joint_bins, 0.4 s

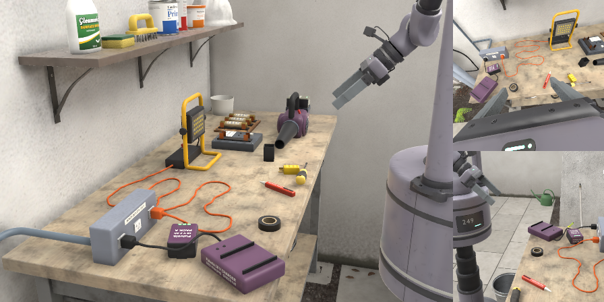R joints 25 9 138 57 54 31, 418 15 339, 47 54 -70, 77 -64 2, 106. Torso joints 329. Camera -557 851 624, 84 -43 -33, -46 -89 -2

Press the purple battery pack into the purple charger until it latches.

71 127 137 161 69 180 204 128
